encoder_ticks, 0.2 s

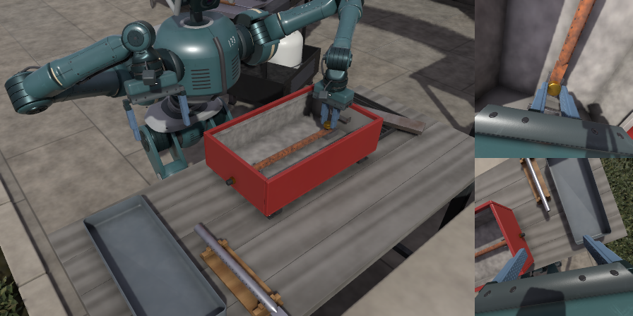R joints 143 74 -101 126 -71 105 -117, 337 -309 261, 30 -5 -95, -18 -98 -1, 110. L joints 128 47 -127 114 -69 74 153, 409 212 94, -1 0 -100, -99 -12 1, 24. Torso joints 278. Base. Camera 1074 -653 799, -62 47 -62, 62 79 -2
3672,2893,897,3483,1245,3239,714,110,3500,2579,603,3350,1258,2885,3794,24,278,0,0,2048

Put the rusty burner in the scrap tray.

3660,2855,894,3489,1249,3226,795,70,3523,2581,620,3341,1284,2917,3784,0,278,0,0,2048
